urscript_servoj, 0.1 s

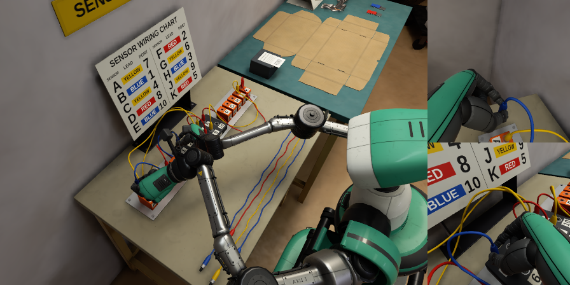R joints 114 -12 -100 46 -133 81 -36, 747 92 935, 64 27 -72, 42 -91 4, 2, tips 16 35 124, 16 58 126, 7 45 63, -10 43 56, -22 42 51. L joints 129 55 -97 94 49 -91 137, 686 355 1047, 71 -4 -71, -5 -100 1, 2, tips 15 -35 124, 16 -58 126, 7 -45 62, -10 -43 56, -22 -42 51. Torso joints 131. Base. Camera 262 622 1805, 33 -53 -78, -84 -55 2
servoj([1.9961, -0.2107, -1.7368, 0.8067, -2.3229, 1.4110, -0.6355]) # right
rq_move(250) # right
set_thumb([0.016, 0.035, 0.124]) # right
set_index([0.016, 0.058, 0.126]) # right
set_middle([0.007, 0.045, 0.063]) # right
set_ring([-0.010, 0.043, 0.056]) # right
set_little([-0.022, 0.042, 0.051]) # right
servoj([2.2542, 0.9587, -1.6852, 1.6452, 0.8611, -1.5899, 2.3849]) # left
rq_move(250) # left
set_thumb([0.015, -0.035, 0.124]) # left
set_index([0.016, -0.058, 0.126]) # left
set_middle([0.007, -0.045, 0.062]) # left
set_ring([-0.010, -0.043, 0.056]) # left
set_little([-0.022, -0.042, 0.051]) # left
set_torso([0.131])
set_base([0.000, 0.000, 0.0000])

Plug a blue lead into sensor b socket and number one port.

servoj([1.9905, -0.2087, -1.7412, 0.8122, -2.3258, 1.4101, -0.6264]) # right
rq_move(255) # right
set_thumb([0.017, 0.045, 0.121]) # right
set_index([0.017, 0.048, 0.123]) # right
set_ring([-0.010, 0.044, 0.055]) # right
set_little([-0.021, 0.041, 0.052]) # right
rq_move(255) # left
set_thumb([0.016, -0.045, 0.121]) # left
set_index([0.018, -0.048, 0.123]) # left
set_middle([0.007, -0.045, 0.063]) # left
set_little([-0.021, -0.041, 0.051]) # left
